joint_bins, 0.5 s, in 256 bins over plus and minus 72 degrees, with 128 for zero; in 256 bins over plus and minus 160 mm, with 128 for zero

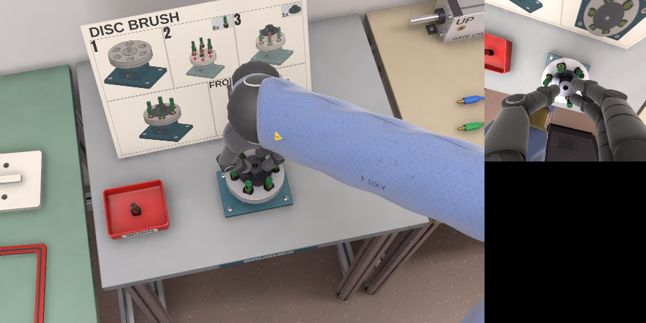R joints 162 21 -145 117 -45 50 -111, 623 -160 1025, -1 0 -100, 25 -97 0, 17, tips 0 -21 177, 15 19 178, -15 19 178. Torso joints 419. Base. Camera 161 -58 2098, 40 -7 -92, -18 -98 -1

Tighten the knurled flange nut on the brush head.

123 133 136 128 117 125 64 29 128 128 128 128 128 128 128 128 128 128 128 128 128
